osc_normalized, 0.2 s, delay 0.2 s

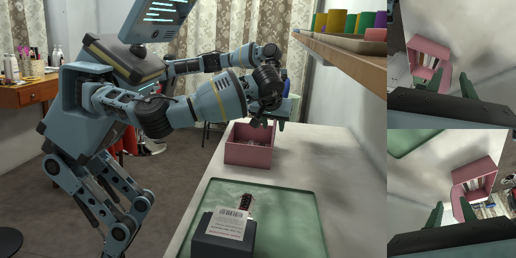R 682 -226 189, 15 65 -74, -97 23 0, 40. L 683 221 193, 13 -52 -85, 97 23 1, 40. Base. Camera 652 -1235 484, -21 93 -31, 97 23 4

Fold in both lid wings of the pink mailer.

[0.011, 0.069, -0.026, 0.000, 0.000, 0.057, 0.42, 0.009, -0.066, -0.028, 0.000, -0.001, -0.066, 0.43, 0.000, 0.000, 0.000]
